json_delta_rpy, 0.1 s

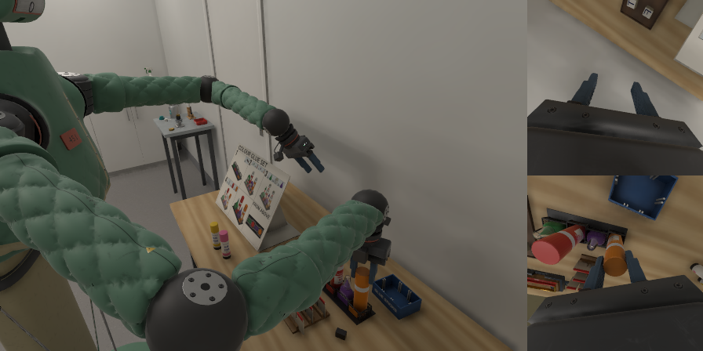R 842 -307 136, 0 0 -100, 70 -72 0, 36. L 834 52 288, 57 -14 -81, -32 87 -37, 60. Base. Camera 500 -892 756, 15 89 -44, 98 -20 -7

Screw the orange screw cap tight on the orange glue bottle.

{"right": {"position": {"x": -0.7, "y": 0.2, "z": -2.0}, "rotation": {"roll": 0.0, "pitch": 0.1, "yaw": -11.9}, "grip": 0.24}}
